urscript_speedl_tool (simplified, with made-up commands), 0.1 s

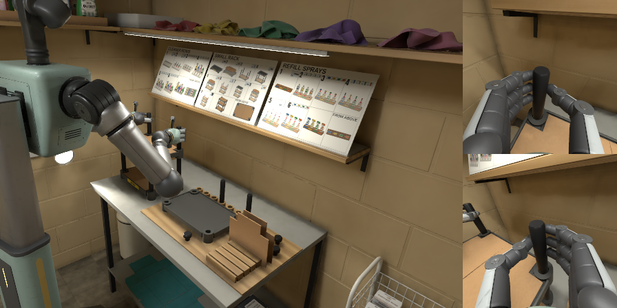R -242 508 1525, 19 18 97, 98 2 -20, 18, tips 0 -20 144, 23 15 147, 0 16 147, -23 16 146. L -454 507 1756, 40 23 89, 91 2 -42, 18, tips 0 19 144, 23 -17 146, 0 -17 146, -23 -17 146. Base. Camera 1619, 2 37 93, 100 -6 0

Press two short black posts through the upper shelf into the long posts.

right: speedl(in_tool([-0.061, 0.002, 0.008, 0.00, 0.00, 0.00]), a=5)
right: rq_move(248)
right: set_thumb([0.000, 0.000, 0.000])
right: set_index([0.000, 0.000, 0.000])
right: set_middle([0.000, 0.000, 0.000])
right: set_ring([0.000, 0.000, 0.000])
left: speedl(in_tool([-0.057, 0.001, 0.010, 0.00, 0.00, 0.00]), a=5)
left: rq_move(248)
left: set_thumb([0.000, 0.000, 0.000])
left: set_index([0.000, 0.000, 0.000])
left: set_middle([0.000, 0.000, 0.000])
left: set_ring([0.000, 0.000, 0.000])
set_base([0.000, 0.000, 0.00])
